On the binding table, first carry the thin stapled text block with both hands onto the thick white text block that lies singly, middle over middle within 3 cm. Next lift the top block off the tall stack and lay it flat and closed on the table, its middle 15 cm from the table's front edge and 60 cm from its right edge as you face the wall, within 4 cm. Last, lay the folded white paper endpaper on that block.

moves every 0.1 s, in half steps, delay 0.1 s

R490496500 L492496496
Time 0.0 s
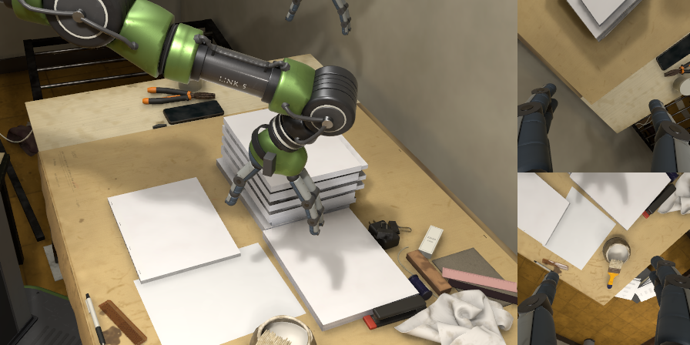C537 R515673454500600501593500463126t500425646i512574647m488574647e450586457 L547673635500600500407500538126t500575645i512426647m488426647e482602600

R491502501499498498500 L493500493500504500500
R491510501499494498500 L493504490500508500500
R493528505498484494500 L495514482499518498500
R492548506497476492500e484568516 L495526472499530498500
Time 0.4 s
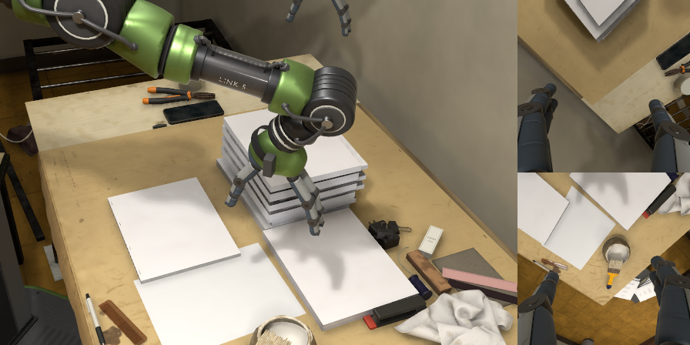C537 R515674455501600500593499464126t500425646i512574647m488574647e449587457 L547674635500600500408500540126t500575645i512426647m488426647e482602600

R490566510496466491500e476580521 L495538460499540498500
R486576512493460490500e481572525 L496544455499548498500
R483582514493456490500e478566527 L490544446499550498500
R481582515492454488500e482562527 L485540440500552500500
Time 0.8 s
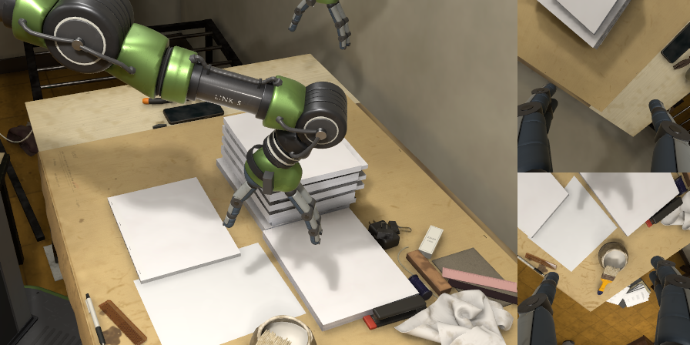C537 R515684456505600499598494481126t500425646i512574647m488574647e447597460 L547680629500600499419501558126t500575645i512426647m488426647e479612595

R481582518493452490500e474566530 L476536434499550503500
R477580520492450491500e477556530 L472530427499550503500
R474578523492448491500e465582531 L464526423499550503500
R469572526490448492500e447600532 L459522419501550502500
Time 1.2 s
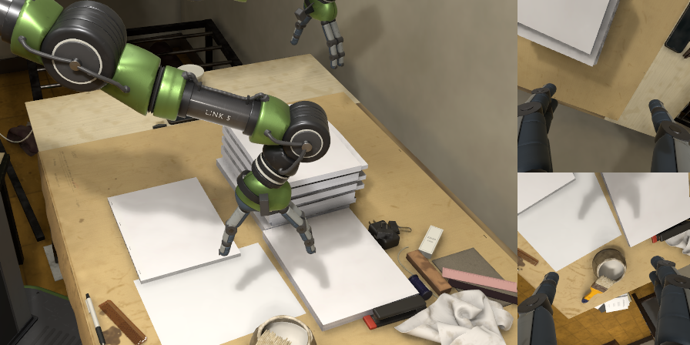C537 R513698459511599497599489507126t500425646i512574647m488574647e443607464 L545686619499600499437500578126t500575645i512426647m488426647e472625588

R465566526492450491500 L456522418501550502500
R462560526493452493500 L454518422501548502500
R463546523493458493500 L459514433501540502500
R466532518494468495500 L467510448501530502500
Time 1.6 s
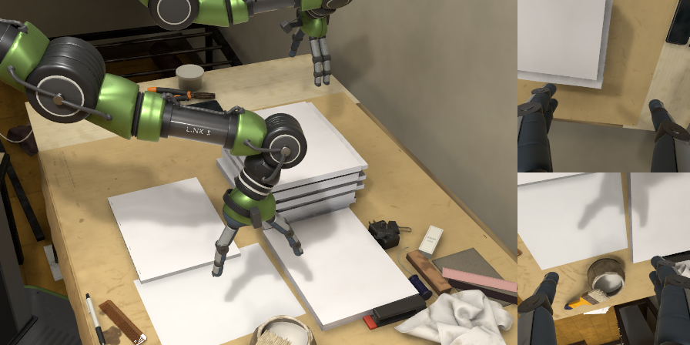C537 R508709463516599496593486534126t500425646i512574647m488574647e434624469 L539689607498600500460500592126t500575645i512426647m488426647e462638580

R475518513495480496500 L479506466501520502500
R485508506
L494500492
R496500501500498500500
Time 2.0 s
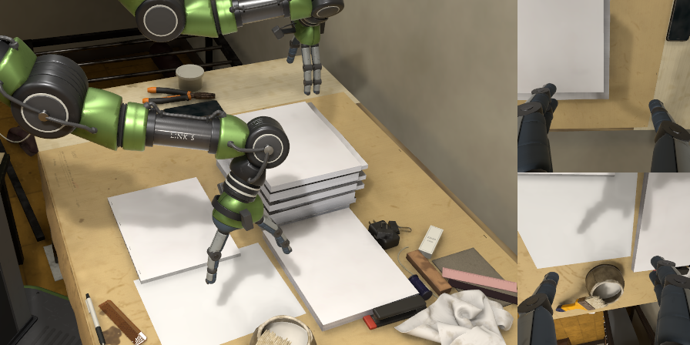C537 R505712465518598496588485545126t500425646i512574647m488574647e426633471 L536691601497600500471499596126t500575645i512426647m488426647e456643576

hold
hold
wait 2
R494498499
R493496497 L496496498
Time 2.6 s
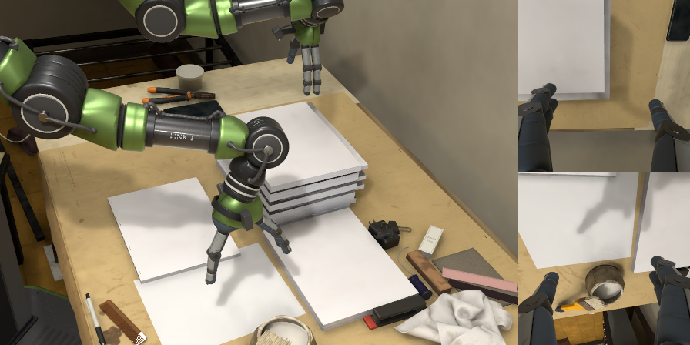C537 R505712465518598496588485546126t500425646i512574647m488574647e426633471 L536691601497600500471499596126t500575645i512426647m488426647e456643576

hold
R493496497
L494496499
hold
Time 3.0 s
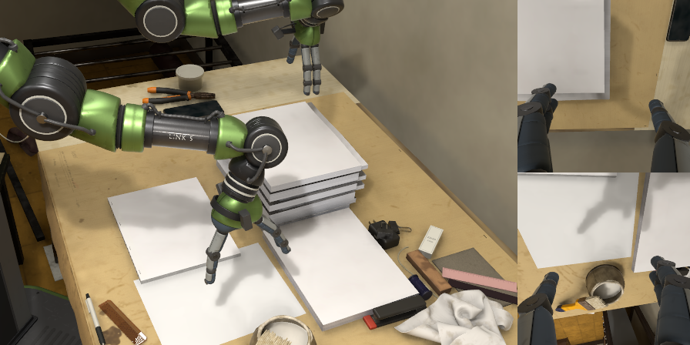C537 R505712465518598496588485546126t500425646i512574647m488574647e425634471 L535691601497600500471499596126t500575645i512426647m488426647e456643576

hold
hold
Lt500495500i500489495m500489495
Lt500494500i500478488m500478488
Lt500493500i500478487m500478487
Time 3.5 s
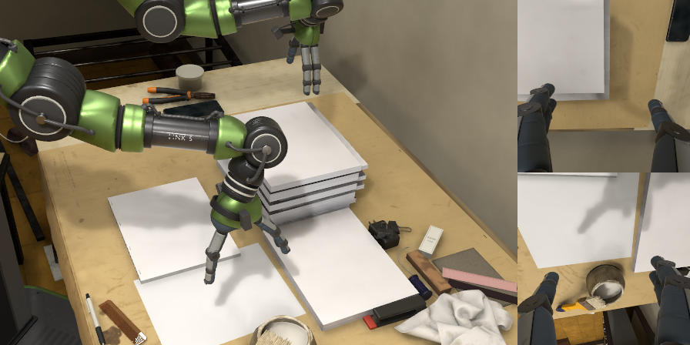C537 R505712465518598496588485546126t500425646i512574647m488574647e425634471 L535691601497600500471499596126t500573646i512421645m488421645e456643576

Lt500490500i500480485m500480485
Lt500488500i500488490m500488490
Lt500489500
hold
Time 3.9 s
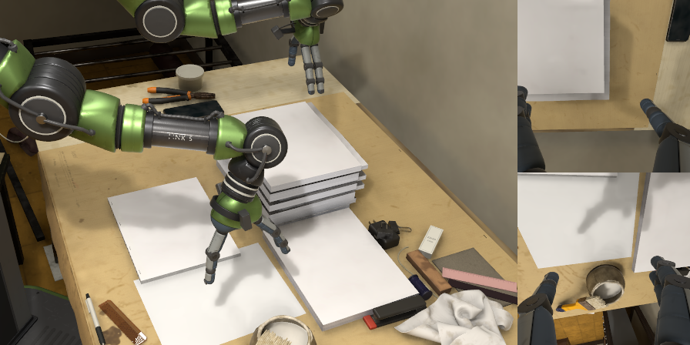C537 R505712465518598496588485546126t500425646i512574647m488574647e425634471 L535691601497600500471499596126t500560646i512398629m488398629e456643576

hold
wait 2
Rm500513494
Rm500523487
Rm500522487
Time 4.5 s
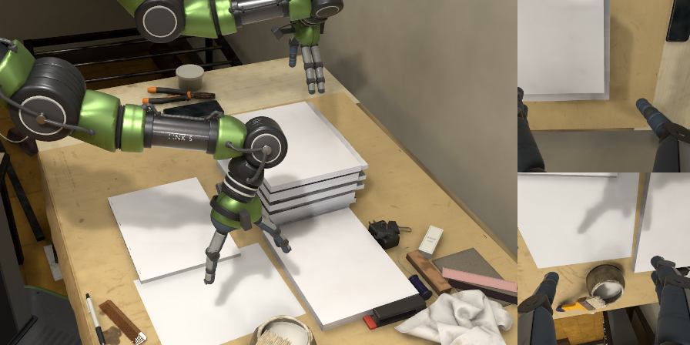C537 R505712465518598496588485546126t500425646i512574647m488580644e425634471 L535691601497600500471499596126t500556646i512397628m488397628e456643576

Rm500519486
hold
Rm500507494
hold
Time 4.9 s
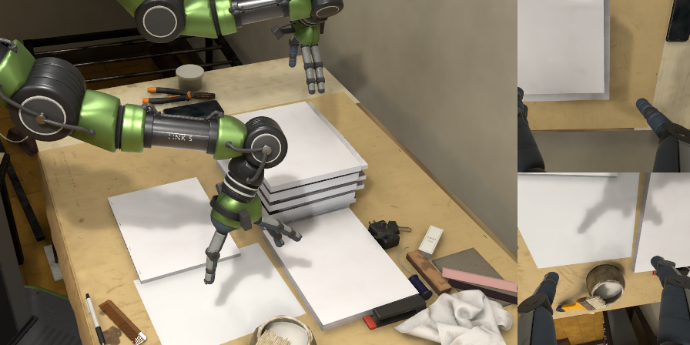C537 R505712465518598496588485546126t500425646i512574647m488601630e425634471 L535691601497600500471499596126t500556646i512397628m488397628e456643576

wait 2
R491500504500496500500 L493500490500504500500
R483504507499490498500 L486502480500510500500
R470510516498480497500 L474506462500522500500
R455514523495470496500 L460510445500532500500
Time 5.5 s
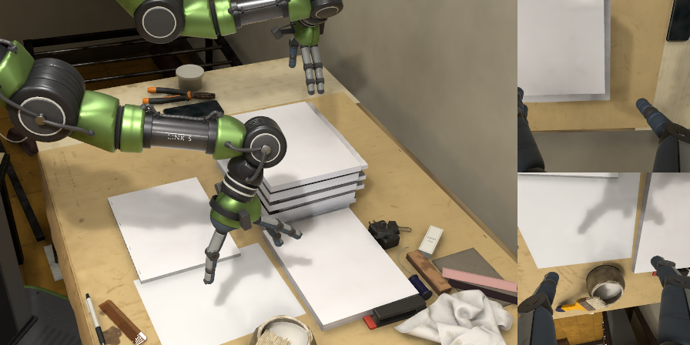C537 R504712465518598496587486546126t500425646i512574647m488603628e424635472 L535691601497600500472499596126t500556646i512397628m488397628e455644575

R441514531494462495500 L450512430500540500500
R432512535491458494500 L441514421500546500500
R423510540491456494500 L439516418500548500500
R419506541491456497500 L438516416498550501500
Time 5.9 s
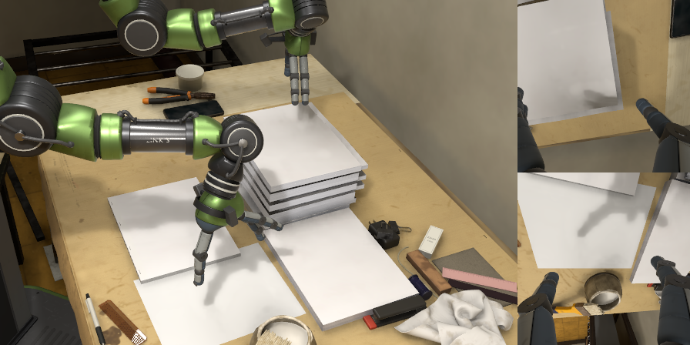C537 R497714470521598497577485562126t500425646i512574647m488603628e412645474 L529693591497600501491499600126t500556646i512397628m488397628e446650571

R417500545491456497500 L438514416498550501500
R417496545491456497500 L437512415500550500500
R415492546492456496500 L435512416500550500500
R415490549493456497500 L432512415500550500500
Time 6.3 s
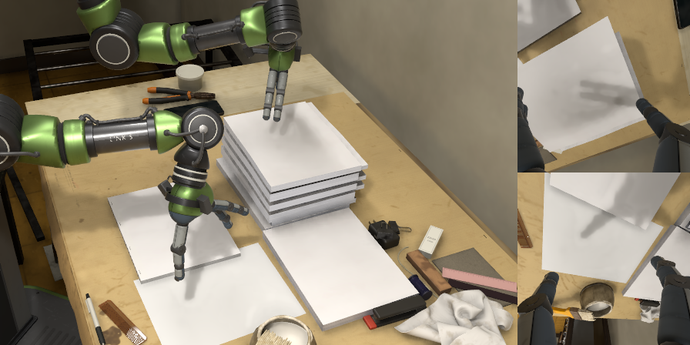C537 R484715476524597497559487579126t500425646i512574647m488603628e396654476 L520695578497600502518499598126t500556646i512397628m488397628e433656567

R414488552493456497500 L431510417500550500500
R414486554493456497500 L431510417499552498500
R414486554493456497500 L431508417499550498500
R415484556493456497500 L431508417499550498500
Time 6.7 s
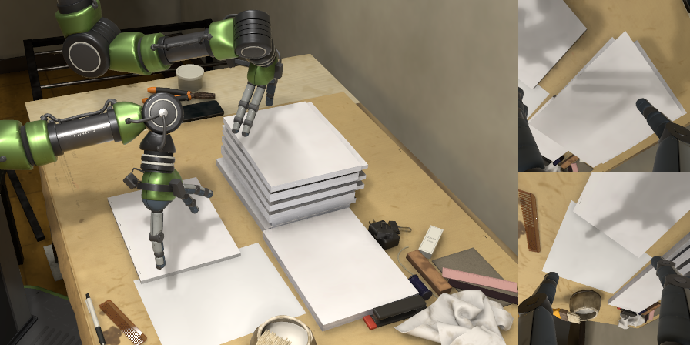C537 R471713484526596500538490592126t500425646i512574647m488603628e380660475 L510697564498600503544498590126t500556646i512397628m488397628e421660566

R417484556493454497500 L430506415497550499500
R419482558495454496500 L428506416497550499500
R419480558495454496500 L429506418497550499500
R418480561495454496500 L427506419497550499500
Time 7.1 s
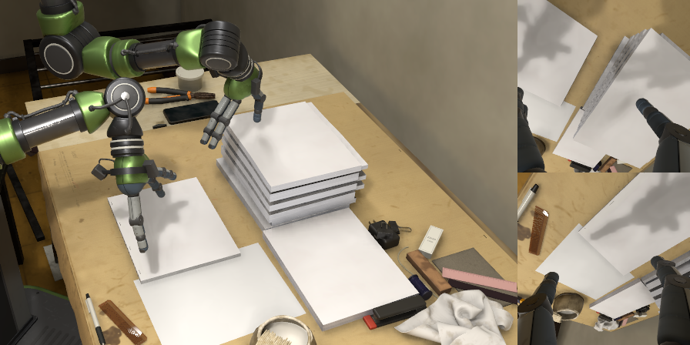C537 R460711492528596502518493598126t500425646i512574647m488603628e367662473 L501698553499600503564498577126t500556646i512397628m488397628e409662567

R420478560495454496500 L430510419497550499500
R421478561496454498500 L432516423497550499500
R424478559498456497500 L441522429496548501500
R429480556498458497500 L449528436496544501500
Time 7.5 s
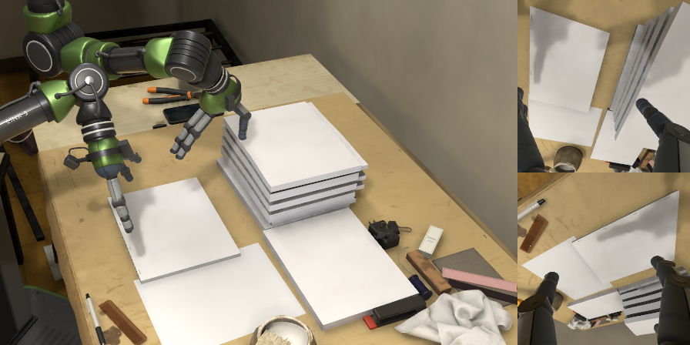C537 R446708503529596507490496599126t500425646i512574647m488603628e357663468 L489700538500600502584499554126t500556646i512397628m488397628e400663570

R443484544498466497500 L461526449496536501500
R457488532499474498500 L472522463496526501500
R474492518 L484512480
L492506491498508501500
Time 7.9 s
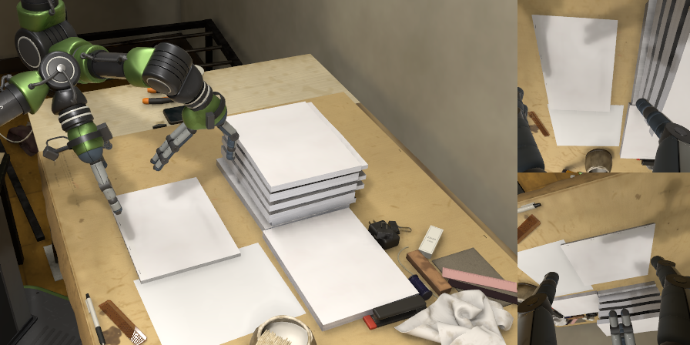C537 R436705510529595511470498595126t500425646i512574647m488603628e352662463 L482704529500600501594500535126t500556646i512397628m488397628e396663573

R495498503
L497500499
hold
hold
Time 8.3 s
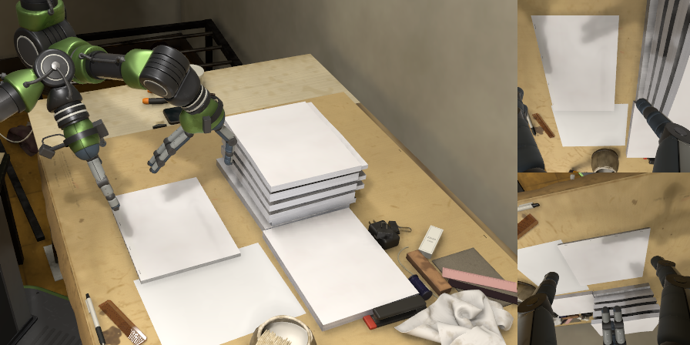C537 R435705511528595512467497594126t500425646i512574647m488603628e351662462 L481705528500600500595500531126t500556646i512397628m488397628e396663573

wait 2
R499500503
L498500501
hold
R498500501
L498498501
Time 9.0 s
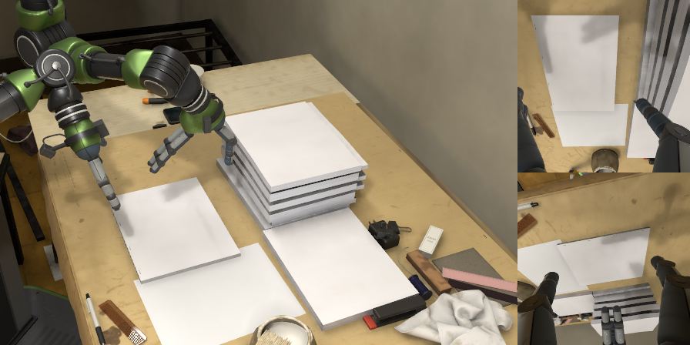C537 R435705512528595512467497594126t500425646i512574647m488603628e352662462 L481705528499600500595501531126t500556646i512397628m488397628e396663573

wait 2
R497502499 L498502501
R497512499e499514498 L498512501e500514500
R497528499e499530498 L498528501e500530500
R498546501e500546500 L497546499e500546500
R498562501e499554498 L497560499e500554500
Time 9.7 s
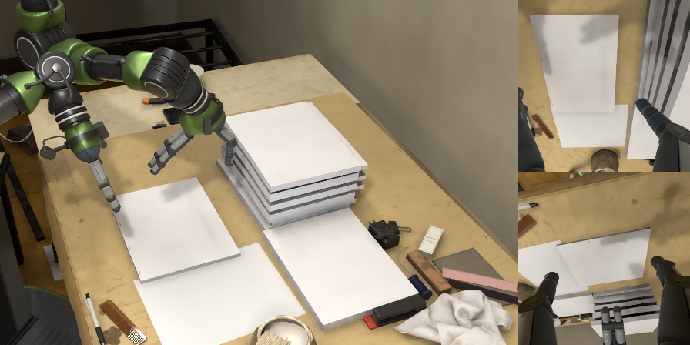C537 R435706512528595512467497594126t500425646i512574647m488603628e352664462 L481707528500600500595500531126t500556646i512397628m488397628e396664573

R498566501e499556498 L499566498e498556501
R498564501e499556498 L498562501e500556500
R497558499e499556498 L498558501e500556500
R497556499e499556498 L498554501e500556500
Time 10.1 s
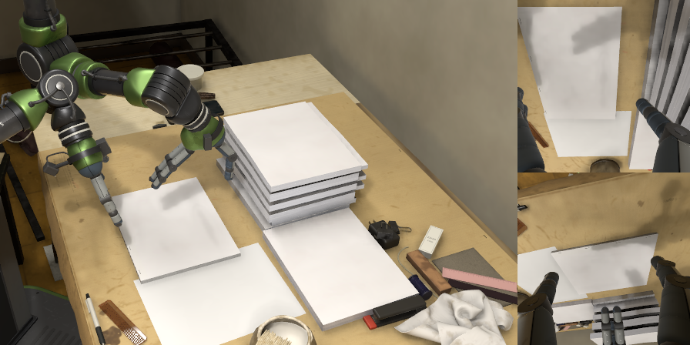C537 R435716512528595512467497594126t500425646i512574647m488603628e352672462 L481717528500600500595500531126t500556646i512397628m488397628e396672573

R497554499e500556500 L497554499e500556500
R498556501e500556500 L497556499e500556500
R498554501e500556500 L497554499e500556500
R498554501e500556500 L498554501e500556500
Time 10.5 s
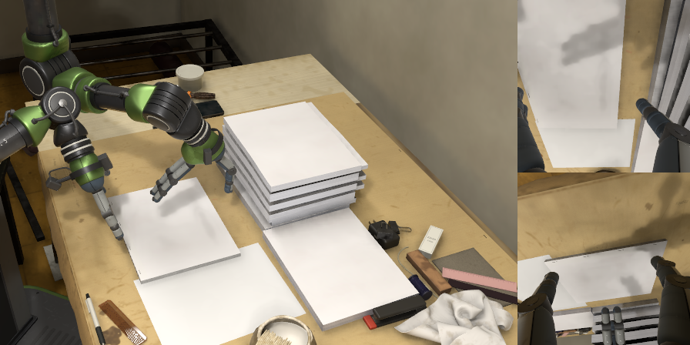C537 R435725512528595512467497594126t500425646i512574647m488603628e352681462 L481726528500600500595500531126t500556646i512397628m488397628e396681573

R498554501e500556500 L498554501e500556500
R498550501e500556500 L498550501e500556500
R498540501e500556500 L497540499e502556499
R499524498 L497524499
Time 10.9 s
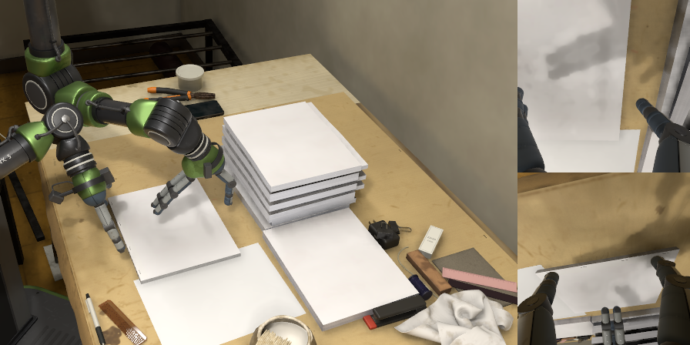C537 R435734512528595512467497594126t500425646i512574647m488603628e352690462 L481734528499600500595501531126t500556646i512397628m488397628e396690573

hold
hold
R498502501
hold
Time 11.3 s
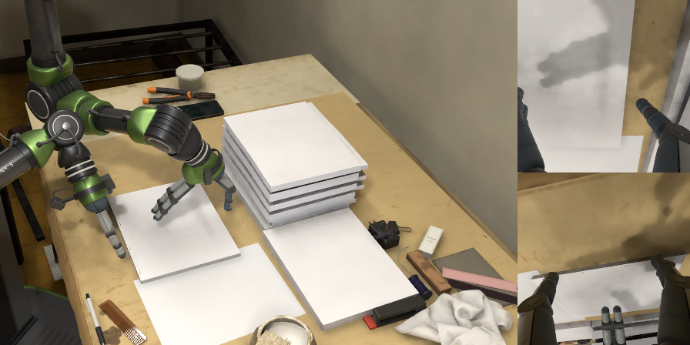C537 R435737511528595512467497594126t500425646i512574647m488603628e352694462 L481737528499600500595501531126t500556646i512397628m488397628e396695573

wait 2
L500500500
R497504499 L498504501
R497508499 L498508501
R497512499 L497512499
R500514500 L497514499
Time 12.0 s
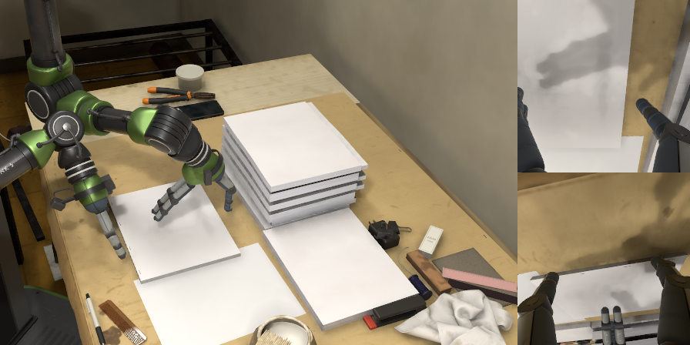C537 R435737512528595512467497595126t500425646i512574647m488603628e352694462 L481738528500600500595500531126t500556646i512397628m488397628e396695573

R500514500 L497516499
R500514500 L496516501
R498514501500498500500 L497514499499498498500
R498514501 L497514499
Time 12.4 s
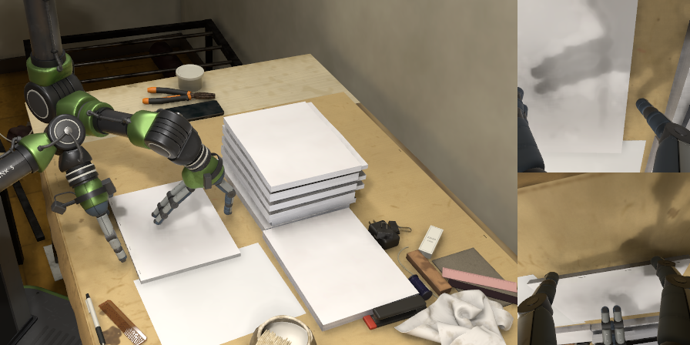C537 R435740512528595512467497594126t500425646i512574647m488603628e352694462 L481740528499600500595501531126t500556646i512397628m488397628e395695573

R498514501 L497514499
R500514500 L497516499
R500514500 L497516499
R497516499 L498514501
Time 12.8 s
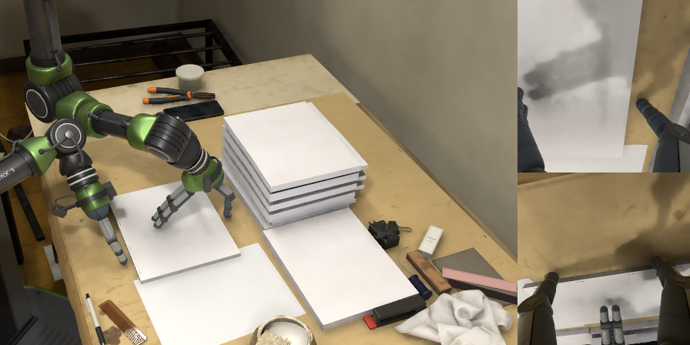C537 R435742512528595513467497594126t500425646i512574647m488603628e351694462 L481742528500600500595500532126t500556646i512397628m488397628e395695574

R498498501 L498498501
L498498501t500499500
R500492500
Lt500498499
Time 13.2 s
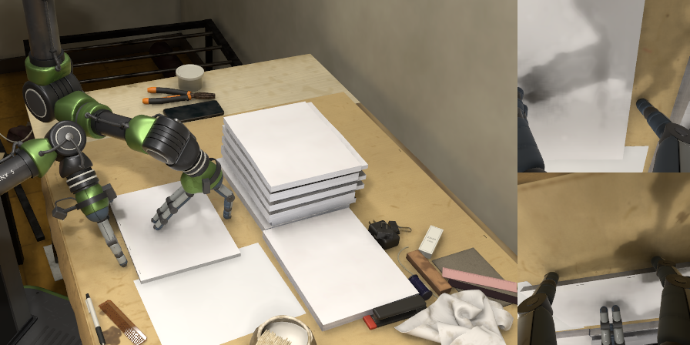C537 R435743512528595513467497594126t500425646i512574647m488603628e351694462 L481743528501600500595499532126t500556646i512397628m488397628e395695574

Lt500497499
Lt500498500
L497498499t500500501
R501500502 L494500499t500502501
R504502502 L491502497
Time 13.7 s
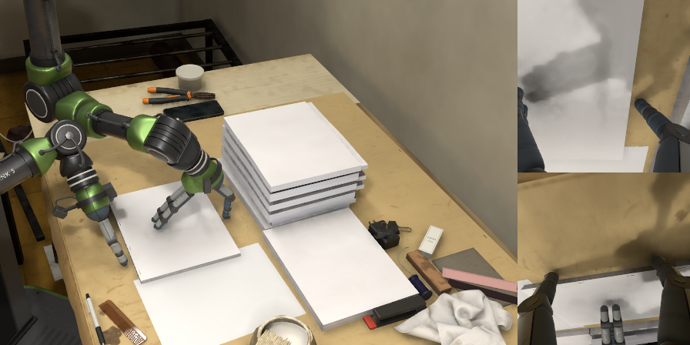C537 R435742512528595513467497594126t500425646i512574647m488603628e351694462 L481743528500600500595500532126t500553645i512397628m488397628e395695574

R507502503 L488504496t500503500
R508502504 L487506495t500503500
R508502504 L485506496t500501500
R508500504 L484506494t500497500
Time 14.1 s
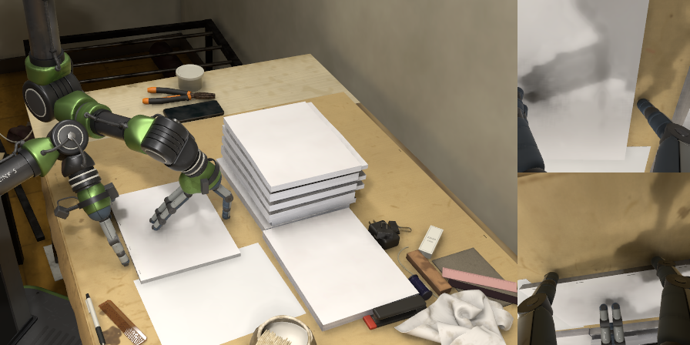C537 R436743512528595512467497594126t500425646i512574647m488603628e352694463 L480743528501600500595499532126t500558645i512397628m488397628e394694574

R508500504 L484508494t500492500
R509500506 L484508494t500487501
R509500506 L484508494t500485501
R509500506 L482510495t500483501
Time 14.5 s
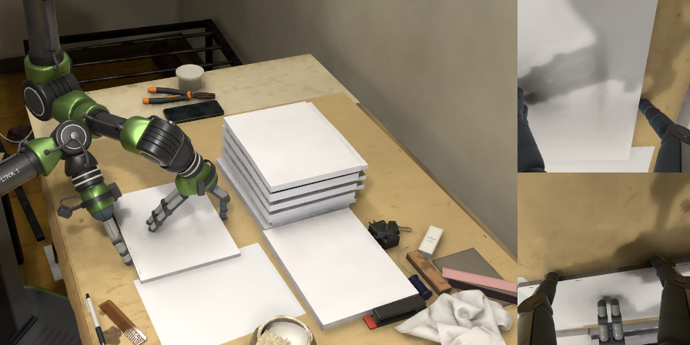C537 R438743513528595512467497594126t500425645i512574647m488603628e353694464 L478744527502600500595498532126t500558645i512397628m488397628e393694575

R508500504501500497500 Lt500481502
Lt500478502
Lt500474503
Rt500501500 Lt500472502
